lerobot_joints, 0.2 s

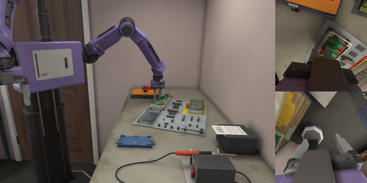R joints 169 -16 -13 121 40 -63 -8, 414 -280 229, 0 0 -100, 0 -100 0, 94. L joints 130 21 -47 100 51 -45 65, 341 586 41, -1 0 -100, 73 68 -1, 23. Torso joints 749. Base. Camera 1125 -410 439, -67 69 -27, 72 70 -1
{"right_j1.pos": 169.2, "right_j2.pos": -16.4, "right_j3.pos": -13.3, "right_j4.pos": 121.5, "right_j5.pos": 39.8, "right_j6.pos": -62.8, "right_j7.pos": -7.7, "right_grip.pos": 100, "left_j1.pos": 130.0, "left_j2.pos": 21.0, "left_j3.pos": -46.8, "left_j4.pos": 100.0, "left_j5.pos": 51.3, "left_j6.pos": -44.6, "left_j7.pos": 65.3, "left_grip.pos": 24, "t1.pos": 749.2, "forward.pos": 0.0, "left.pos": 0.0, "turn_left.pos": 0.0}

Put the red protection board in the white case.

{"right_j1.pos": 169.1, "right_j2.pos": -16.3, "right_j3.pos": -13.4, "right_j4.pos": 121.5, "right_j5.pos": 39.7, "right_j6.pos": -62.7, "right_j7.pos": -7.8, "right_grip.pos": 100, "left_j1.pos": 130.9, "left_j2.pos": 20.1, "left_j3.pos": -47.2, "left_j4.pos": 101.0, "left_j5.pos": 51.4, "left_j6.pos": -44.5, "left_j7.pos": 65.7, "left_grip.pos": 24, "t1.pos": 749.4, "forward.pos": -0.1, "left.pos": 0.0, "turn_left.pos": 0.0}
